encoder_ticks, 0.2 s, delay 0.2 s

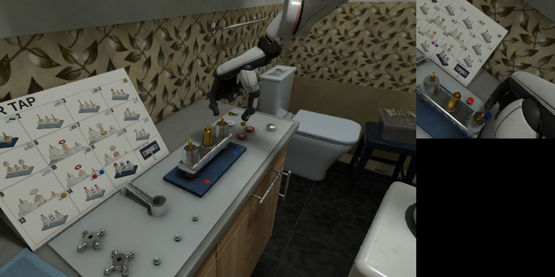R joints 10 3 121 33 35 -67, 594 9 152, -1 8 -100, 95 30 2, 43, tips 22 23 173, 22 113 177, 8 62 105, -14 57 94, -31 55 85. Torso joints 520. Base. Camera 192 515 453, 60 -61 -52, -72 -69 -2
2160,2080,3420,2427,2445,1283,43,22,23,173,22,113,177,8,62,105,-14,57,94,-31,55,85,520,0,0,2048

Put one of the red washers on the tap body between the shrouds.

2263,2214,3366,2550,2478,1049,32,23,30,158,23,103,160,8,62,105,-14,57,94,-30,56,85,520,0,0,2048
